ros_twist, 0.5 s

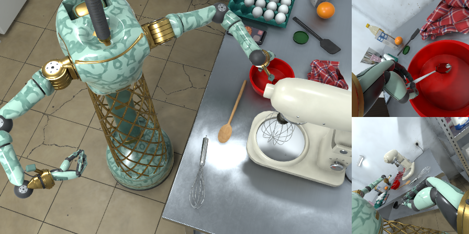R 311 -220 1110, -65 76 -5, 74 62 -26, 0, tips 11 34 103, 18 41 105, 3 41 105. L 233 544 970, -10 -4 -99, 39 -92 0, 0, tips 15 -28 91, 16 -44 91, 5 -34 62. Camera 866 -111 2273, -41 17 -90, 45 89 -3

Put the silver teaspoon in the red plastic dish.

right_twist: {linear: {x: 0.000, y: 0.000, z: 0.000}, angular: {x: 0.00, y: 0.00, z: 0.00}}
right_gripper: {position: 0.000}
right_thumb: {thumb_x: 0.000, thumb_y: 0.000, thumb_z: 0.000}
right_index: {index_x: 0.000, index_y: 0.000, index_z: 0.000}
right_middle: {middle_x: 0.000, middle_y: 0.000, middle_z: 0.000}
left_twist: {linear: {x: 0.004, y: 0.000, z: -0.053}, angular: {x: 0.04, y: -0.10, z: 0.00}}
left_gripper: {position: 0.000}
left_thumb: {thumb_x: 0.000, thumb_y: 0.000, thumb_z: 0.000}
left_index: {index_x: 0.000, index_y: 0.000, index_z: 0.000}
left_middle: {middle_x: 0.000, middle_y: 0.000, middle_z: 0.000}
